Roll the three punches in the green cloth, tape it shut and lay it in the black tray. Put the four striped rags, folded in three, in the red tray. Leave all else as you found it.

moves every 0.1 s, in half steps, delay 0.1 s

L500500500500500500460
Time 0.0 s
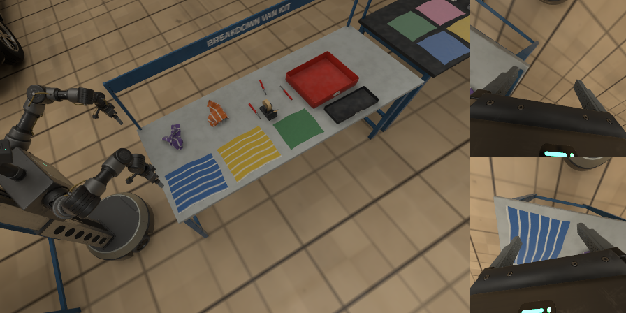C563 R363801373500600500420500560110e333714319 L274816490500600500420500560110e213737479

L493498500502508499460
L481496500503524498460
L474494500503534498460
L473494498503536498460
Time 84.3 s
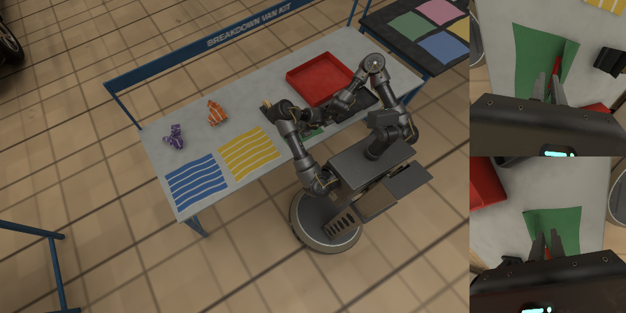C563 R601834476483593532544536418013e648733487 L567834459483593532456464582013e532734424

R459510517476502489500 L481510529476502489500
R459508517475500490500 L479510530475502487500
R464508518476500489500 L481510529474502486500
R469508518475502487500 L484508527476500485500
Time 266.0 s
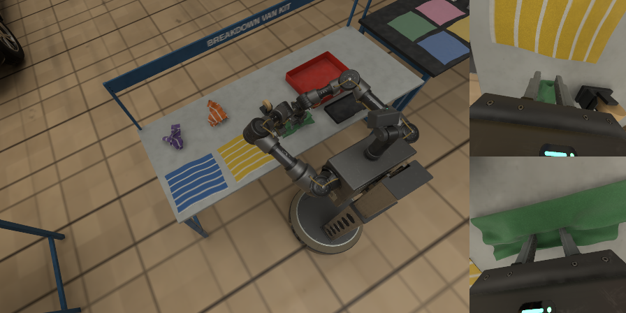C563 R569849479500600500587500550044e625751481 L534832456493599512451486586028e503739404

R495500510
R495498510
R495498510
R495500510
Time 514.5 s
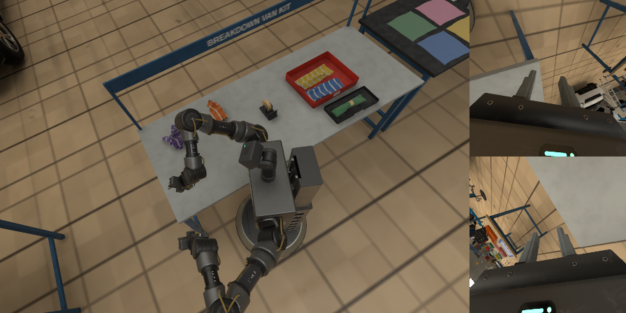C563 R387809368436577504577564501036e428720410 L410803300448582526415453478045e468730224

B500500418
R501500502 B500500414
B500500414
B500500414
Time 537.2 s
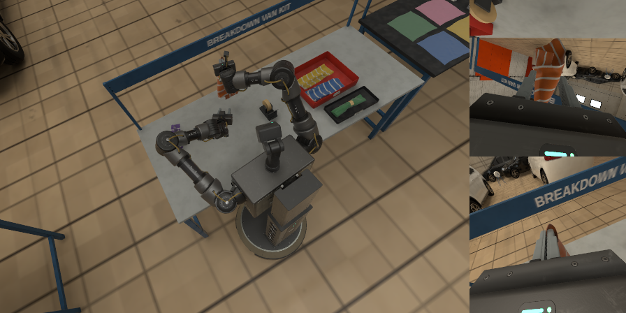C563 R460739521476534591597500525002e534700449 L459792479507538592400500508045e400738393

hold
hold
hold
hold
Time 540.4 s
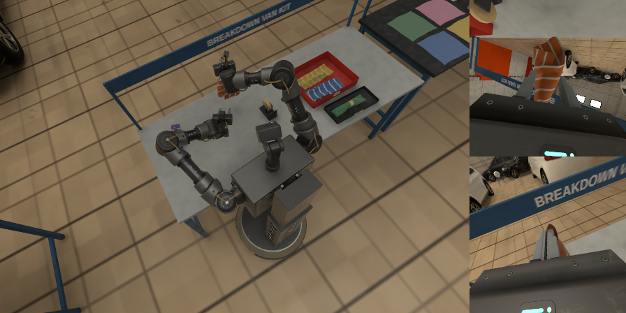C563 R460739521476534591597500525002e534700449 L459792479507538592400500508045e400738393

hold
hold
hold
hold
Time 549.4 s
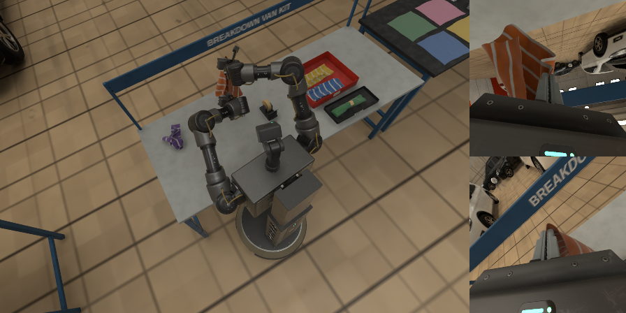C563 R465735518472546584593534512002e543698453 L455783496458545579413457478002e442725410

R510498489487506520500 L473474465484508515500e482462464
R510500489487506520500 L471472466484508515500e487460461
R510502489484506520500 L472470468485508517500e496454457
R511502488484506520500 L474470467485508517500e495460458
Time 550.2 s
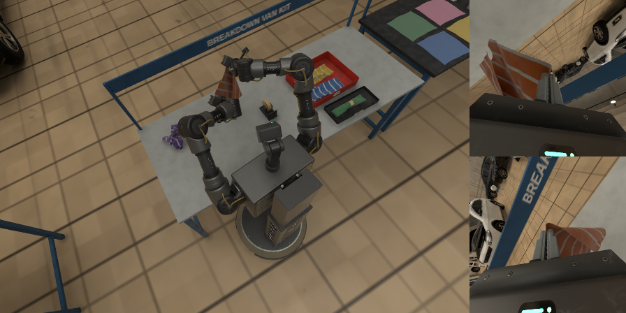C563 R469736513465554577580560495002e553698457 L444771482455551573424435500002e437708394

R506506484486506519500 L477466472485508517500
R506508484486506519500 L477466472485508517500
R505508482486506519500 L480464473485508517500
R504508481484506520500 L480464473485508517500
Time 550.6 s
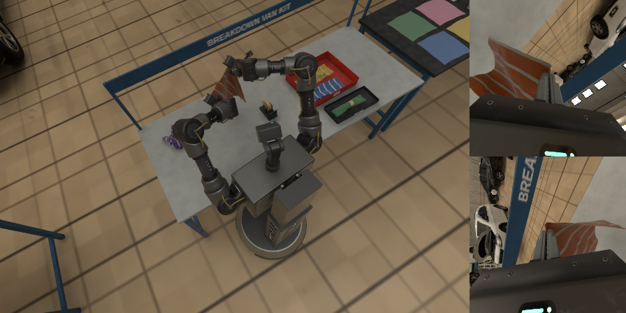C563 R470737510461556573570569484002e557699460 L439764476453554570433427512002e434704386

R503510482485506521500 L481464474485508517500
R503510482485506521500 L481462474485508517500
R501510480486506519500 L481462479485508517500e502480466
R500510478486506519500 L481462479485508517500e504480466
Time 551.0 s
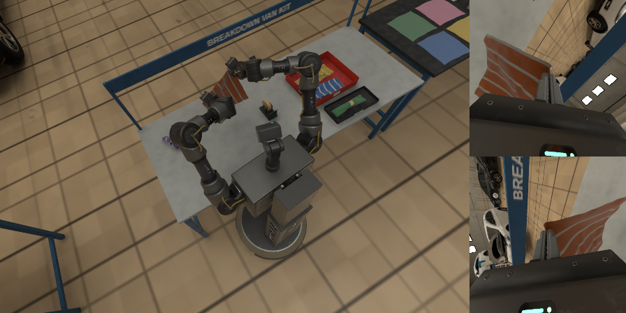C563 R471739506455558568558577473002e562700463 L435756470451556567444421524002e433700380

R499512477486506519500 L483462478485508517500e504482469
R499510477487506520500 L483462478486508516500e505484471
R498508478486506519500 L486464483485508514500
R497510481486504516500e511502502 L490466485487506513500
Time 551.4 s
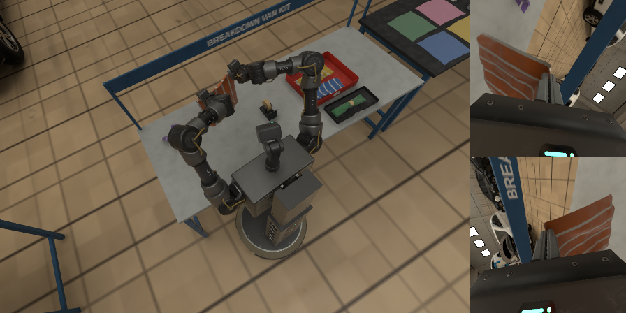C563 R471741501450557565546581463002e565702465 L431748466448557564455418536002e434696373

R497508485490504514500e510500501 L492474488490504511500
R499504487494502509500e507502503 L495482492494504509500
R500502493496502505500 L497490495
hold
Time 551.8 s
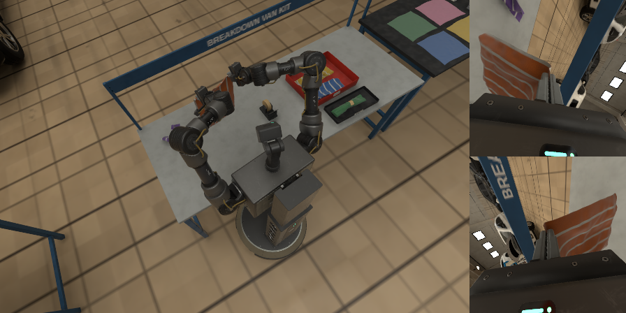C563 R470743498447557562538582457002e567702466 L430743464446557562462418543002e436694370

hold
hold
hold
hold
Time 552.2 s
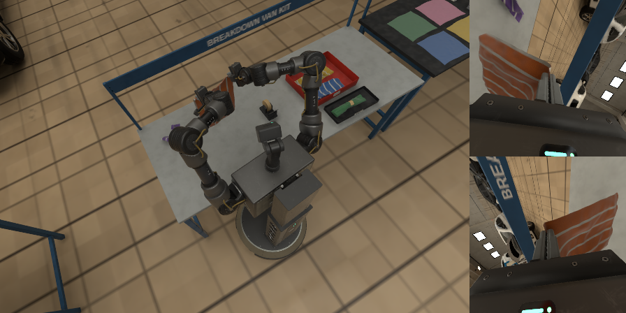C563 R470743498447558562537582456002e567702466 L430743464446557562462418543002e436694369

hold
hold
hold
hold
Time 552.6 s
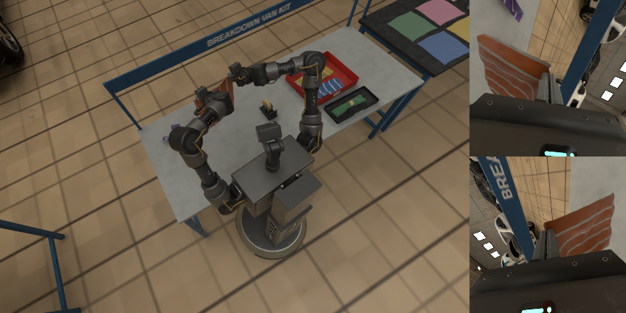C563 R470743498447558562538582456002e567702466 L430743464447557562462418543002e436694369

hold
hold
hold
hold
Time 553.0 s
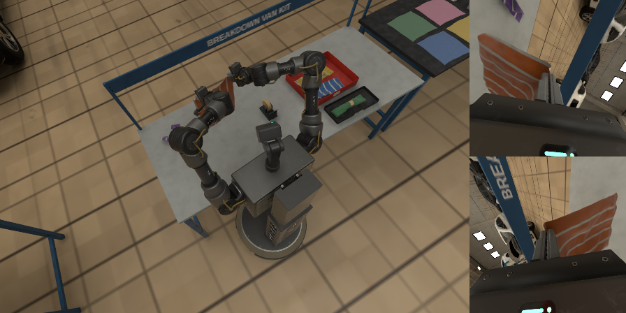C563 R470743498447558562538582456002e567702466 L430743464447557562462418543002e436694369

hold
hold
hold
hold
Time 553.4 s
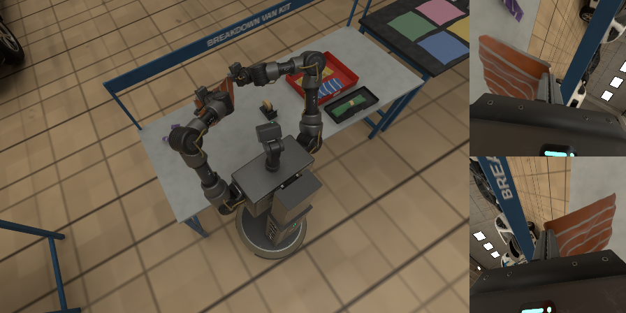C563 R470743498447558562538582456002e567702466 L430743464447557562462418543002e436694369

hold
hold
hold
L500500500498502501500
L499500498
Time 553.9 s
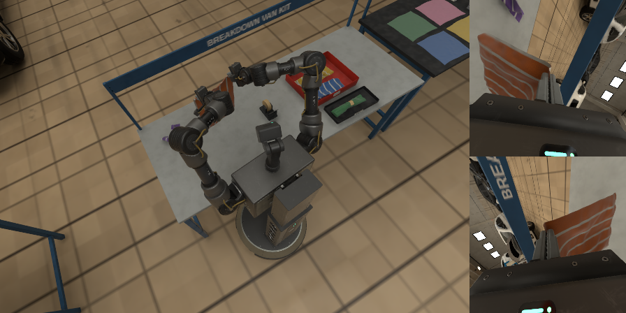C563 R470743498447558562538582456002e567702466 L430743464447557562462418543002e436694369

R501500502 L499500498498502501500
L499500498
R503500501 L499500498
hold
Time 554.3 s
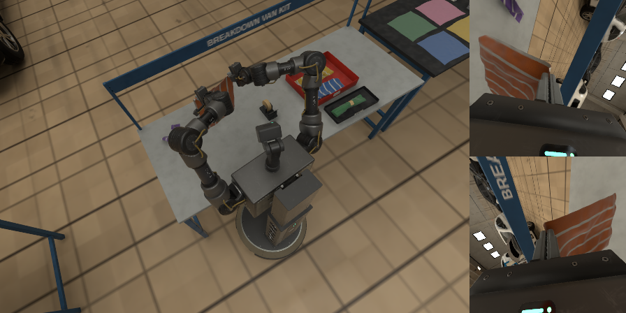C563 R470743499447558562538582456002e567702466 L429743463447558562463418544002e436694369

hold
hold
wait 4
B500500502
B500500506
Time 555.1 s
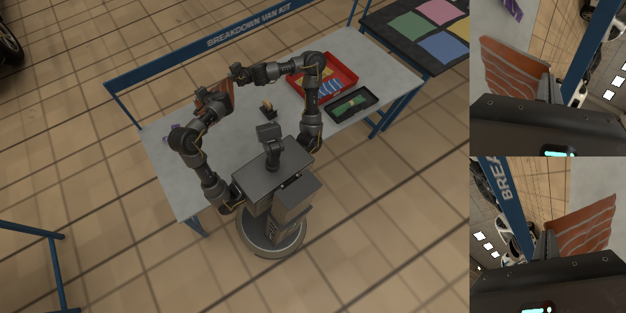C563 R471743499447558562538582456002e567702466 L429743463447558562463418544002e435694369

B500500513
B500500521
R496498498 L496500498 B500500529
B500500536
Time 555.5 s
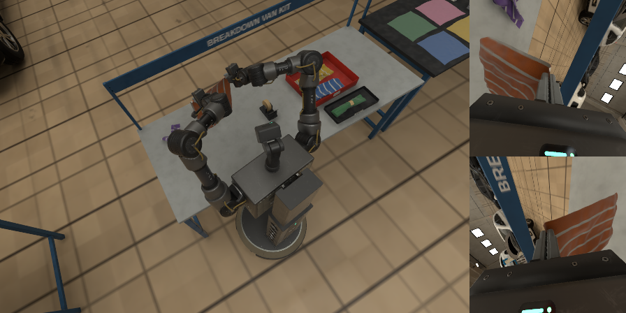C563 R465743496444557560539582458002e563702468 L425743459444558560461418543002e435694366

B500500542
R499500498 B500500548
L501498497 B500500554
R499500498501500502500 B500500559
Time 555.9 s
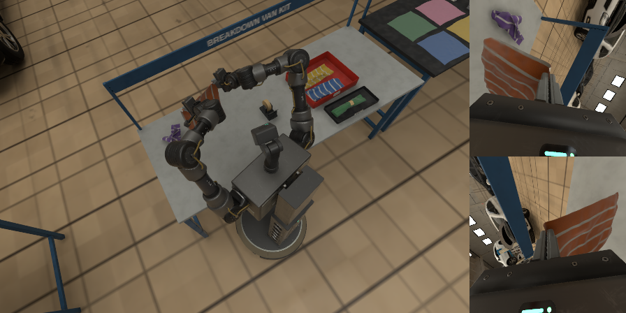C563 R447743487437558552544582463002e550702471 L412743445437558552456418537002e435694355

B500500565
L498500497 B500500569
L499500498 B500500574
R499500498 B500500576
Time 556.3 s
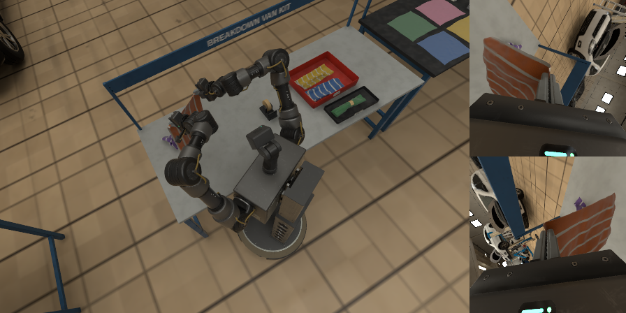C563 R423743469428557539550582473002e528702473 L397743420428558539450418528002e437694337

B500500581
B500500583
B500500585
B500500586
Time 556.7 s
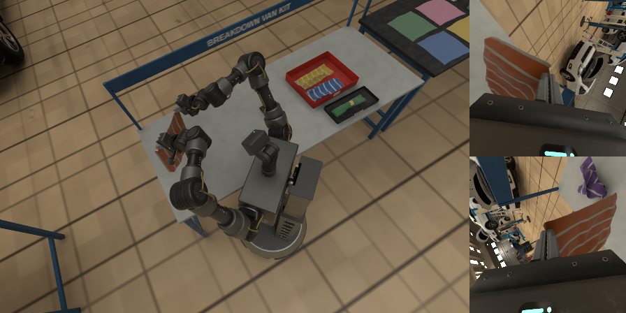C563 R399743441420557520555582486002e501702470 L386743388421558521444418515002e444694317

B500500586
R502498499 B500500587
B500500587
B500500585
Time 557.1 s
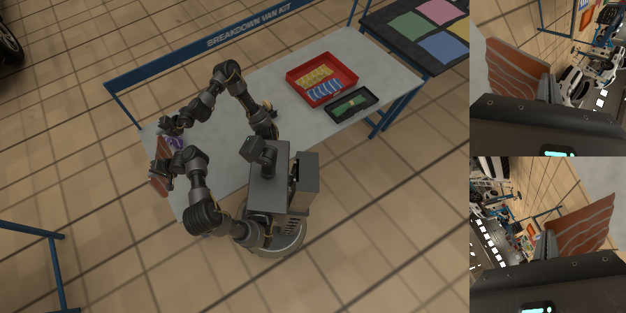C563 R383743406418557500557582500002e473702460 L383743352418558500442418501002e456694297

B500500582
L502500499501498502500 B500500582
B500500578
L500498500 B500500573
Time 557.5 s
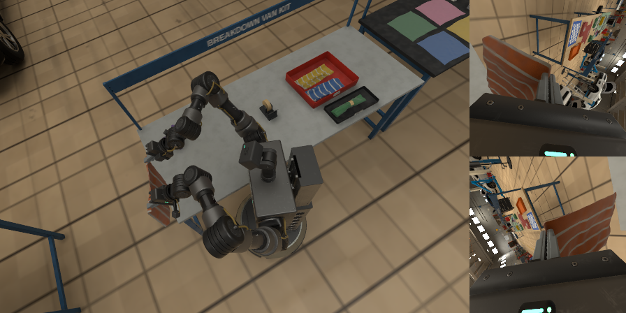C563 R375743370420557480555582514002e449702444 L388743317420557480444418486002e473694282

B500500570
B500500566
L501500502 B500500560
R501500502 B500500555
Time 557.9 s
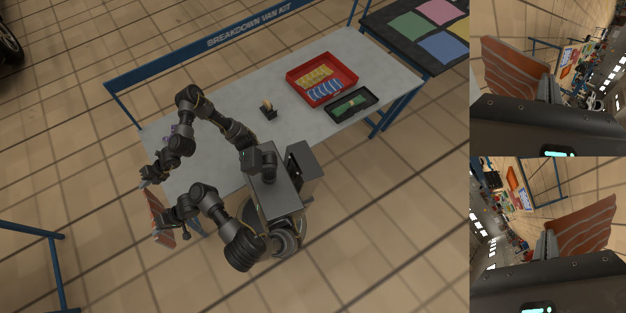C563 R376743339426557464551582524002e433702426 L399743290426557464448418475002e490694273

R499500503 B500500549
B500500542
L499500503 B500500536
B500500529
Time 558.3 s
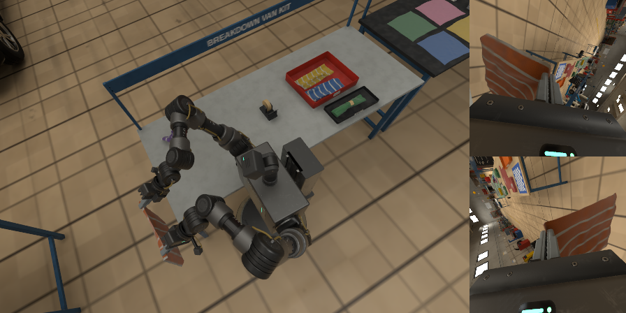C563 R380743319431557455547582531002e424702412 L410743273432557455452418469002e503694268

B500500522
R499498503 B500500514
R500500504 L499498503 B500500506
R500500504 B498500501
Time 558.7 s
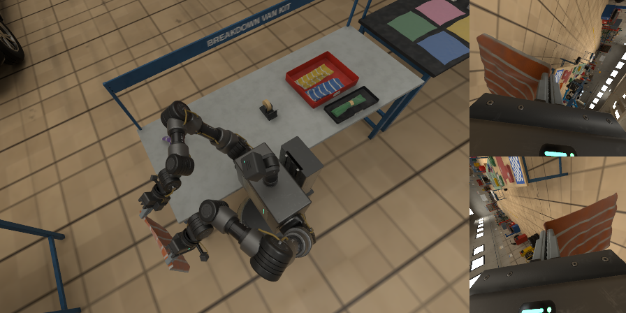C563 R382743310434557451546582534002e421702405 L415743267434557451454418466002e509694267

B493500500
L501500502500502500500 B486500500
R506496501501500502500 B479500499
B472500499
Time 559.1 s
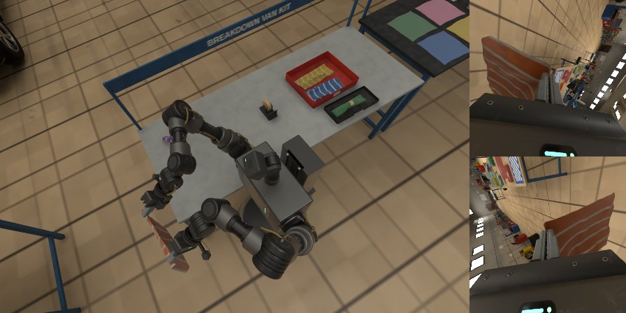C563 R385743312434557451546582534002e423703406 L417744269434557451454418466002e512694268

B466500500
B460500500
B455500500
B449500500
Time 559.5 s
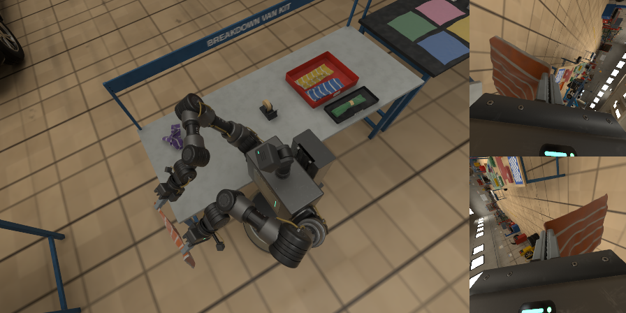C563 R398743321434557451545582534002e435702413 L431743277434557451454418466002e523694275

R503498501 B444500500
B440500500
B437500500
B433500499
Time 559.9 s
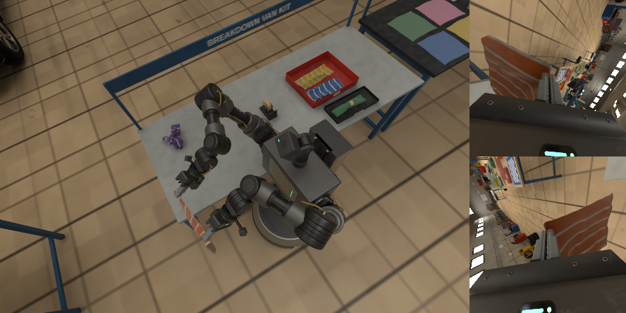C563 R419743333434557451545582534002e455702425 L452743289434557451454418466002e543694287

B430500499
B427500500
B426500500
B425500500
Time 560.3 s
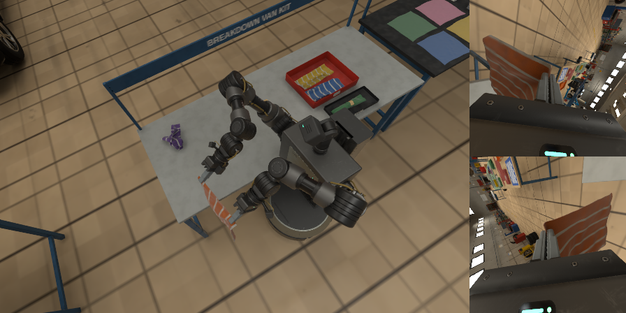C563 R445743349434557451545582534002e480702441 L477743305434557451454418466002e568694303

B425500500
B425500500
B427500499
B428500499
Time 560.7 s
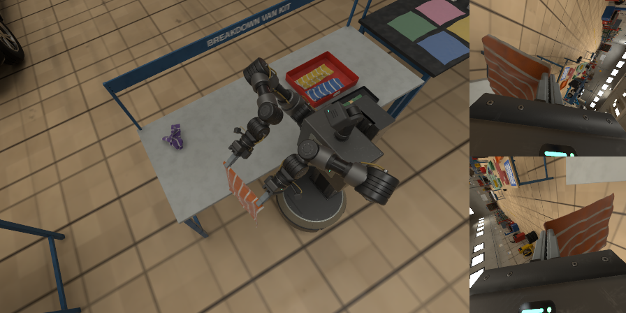C563 R472743365434557451545582534002e507702457 L504743321434557451454418466002e596694319

B431500500
B433500500
B437500500
R500500500 B442500500
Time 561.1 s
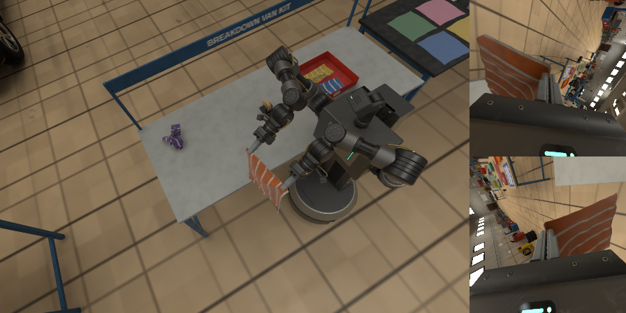C563 R497743380434557451545582534002e533702472 L530743337434557451454418466002e621694334

B446500500
B452500500
B456500500
B462500500
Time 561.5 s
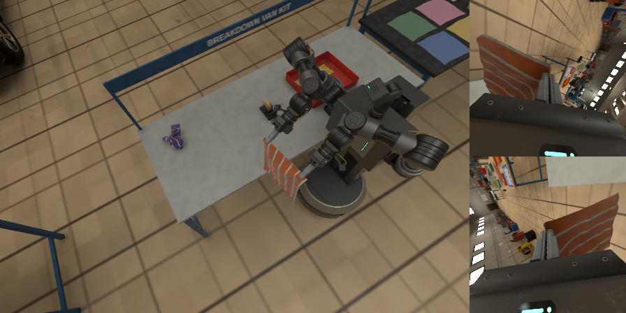C563 R516743392434557451545582534002e553702484 L549743348434557451454418466002e641694346

B468500500
B475500500
B481500500
B488500500
